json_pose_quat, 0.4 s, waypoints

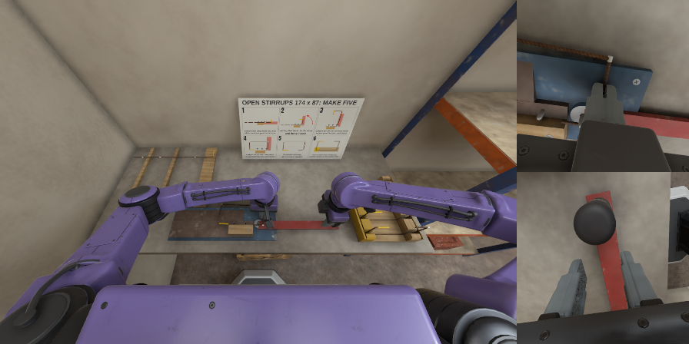R 343 -237 85, 3 0 -100, -100 0 -3, 42. L 377 -20 25, -3 0 -100, -3 -100 0, 3. Base. Head 0 55. Camera 122 -1 681, 57 0 -82, 0 -100 0
{"right": {"position": [0.343, -0.237, 0.085], "rotation": [0.008, -0.706, 0.709, -0.010], "gripper": 0.042}, "left": {"position": [0.377, -0.020, 0.025], "rotation": [0.000, -1.000, 0.015, 0.014], "gripper": 0.003}, "base": [0.000, 0.000, 0.000], "head": [-0.001, 0.960]}

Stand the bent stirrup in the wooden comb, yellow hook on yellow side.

{"right": {"position": [0.389, -0.173, 0.090], "rotation": [0.112, -0.695, 0.700, -0.116]}, "left": {"position": [0.384, -0.019, 0.046], "rotation": [0.004, -0.986, 0.008, 0.164], "gripper": 0.000}, "head": [-0.001, 0.958]}
